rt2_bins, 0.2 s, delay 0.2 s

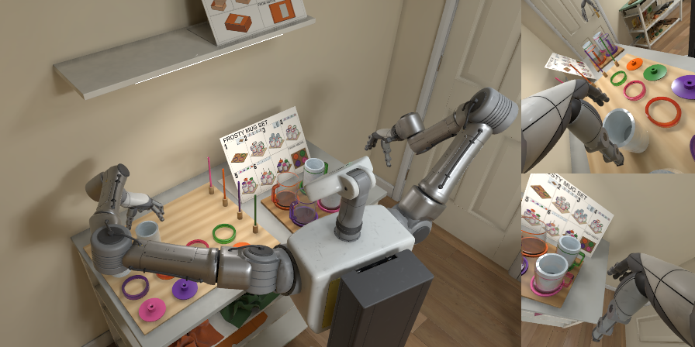R 489 -464 270, 0 0 -100, 100 0 0, 104, tips 9 -10 133, 25 112 135, 7 113 135, -11 113 131. L 613 446 168, 0 0 -100, -9 100 0, 102, tips 9 8 133, 25 -110 135, 7 -110 135, -11 -44 71. Base. Camera -547 536 1320, 69 -33 -64, -42 -91 1

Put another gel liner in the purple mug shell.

0 128 128 128 128 128 128 0 128 128 128 128 128 128 128 128 128 128 128 128 128 128 120 128 128 128 6 128 128 128 128 128 128 128 128 128 128 128 128 128 128 128
